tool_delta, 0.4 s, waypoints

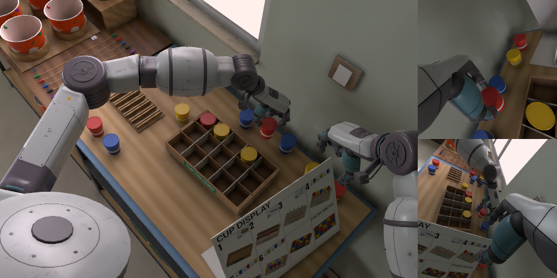R 323 780 440, 0 100 0, -37 0 93, 48, tips 22 11 153, 22 104 155, 8 55 93. L 235 1019 730, 0 100 1, -100 0 3, 31, tips 22 -22 153, 22 -93 155, 9 -54 85. Camera 1169, 2 84 54, 100 -2 0

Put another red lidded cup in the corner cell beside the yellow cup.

R500500500500500500499t500500500i500500500m500500500 L596510484500500498485t500495500i501505500m500499497
